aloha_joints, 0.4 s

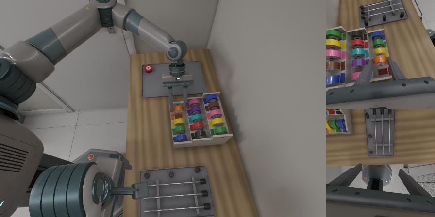R joints 98 17 -79 119 -77 97 -77, 442 -5 1061, 0 0 -100, 0 -100 0, 128. L joints 89 70 -101 98 117 -59 -65, 584 367 902, 10 -54 -84, -99 -14 -3, 49. Torso joints 690. Base. Camera 575 7 1556, -8 47 -88, 99 11 -3
[1.548, 1.219, -1.769, 1.707, 2.049, -1.023, -1.142, 0.38, 1.714, 0.305, -1.386, 2.080, -1.341, 1.701, -1.339, 1.00, 0.690, 0.000, 0.000, 0.000]

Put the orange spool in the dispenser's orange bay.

[1.439, 1.220, -1.739, 1.650, 2.190, -0.947, -1.253, 0.35, 1.714, 0.306, -1.386, 2.080, -1.341, 1.702, -1.339, 1.00, 0.690, 0.000, 0.000, 0.000]
